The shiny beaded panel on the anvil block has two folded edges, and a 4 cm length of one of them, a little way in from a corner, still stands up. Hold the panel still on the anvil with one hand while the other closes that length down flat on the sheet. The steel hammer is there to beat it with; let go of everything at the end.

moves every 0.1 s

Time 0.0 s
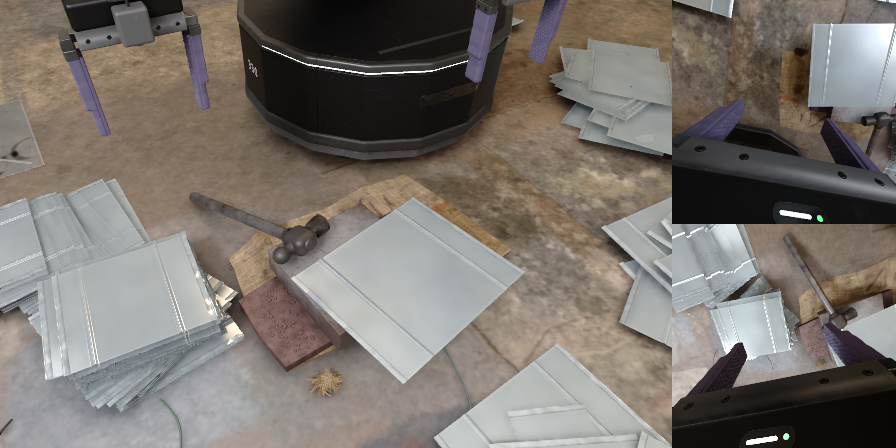C546 R444595379500600500588500548110e455464435 L561596415500600500412500452110e568467473

R500499500500500500460 L500499500500500500460
R501500501500502499460 L497503498499500500460
R502502502501504498460 L492508496498501501460
R504505503503507496500 L486516491496502501500
R505507504505510495500 L480523486494502502500
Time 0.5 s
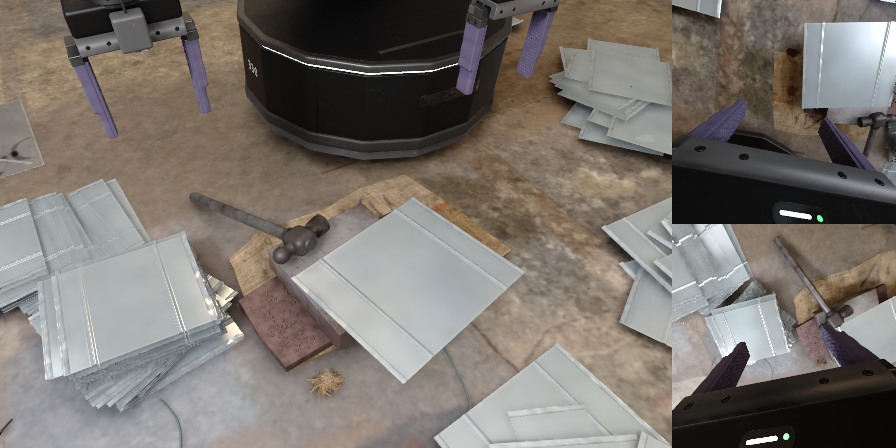C546 R445596380503600503590496543102e454466434 L558600413499600497412498453103e566470471

R506510506505513494460 L474528483492502502460
R507510506505514493460 L472530482491502502460
R507510506506515492466 L471531482491503502460
R508510505506515492500 L471532481491503503460
R507511505506515492500 L470532480491503503460
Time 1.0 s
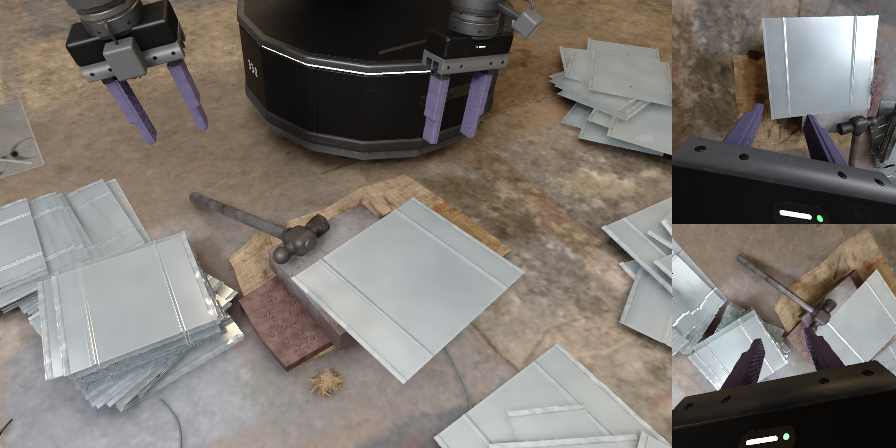C546 R449603383520597512597478512053e451473430 L541620402494598481410487459054e558483465

R507511506506515492500 L471531480491503502460
R507510506505515492500 L470531481491503502460
R507510505505515493500 L470531481491503503460
R508510504506514493500 L472530482492503503500
R508510505506514492500 L473528483492503502500
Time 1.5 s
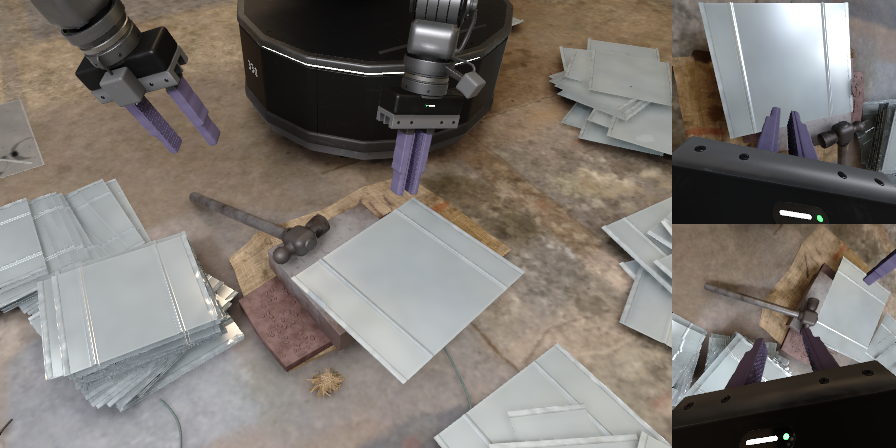C546 R453610386538591514592465482050e446481428 L525637391489594468408478467009e549503461

R507510505505515492500 L478523486493502502500
R507510505506515492500 L484516489495502502500
R507510504506515492500 L491508493497501501500
R507510504506515493500 L497502498
R507509504505514493500 L499499500
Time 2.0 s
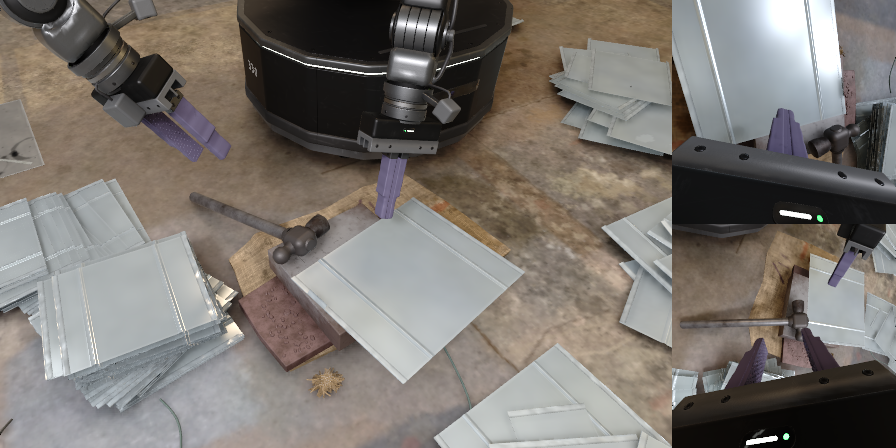C546 R457616388554583511576457452050e440490427 L519644387487592462408474470000e545514461

R507509504505514492500
R507510503506515492500
R506510503506515493500
R506510504505515493500
R506510503505515492500
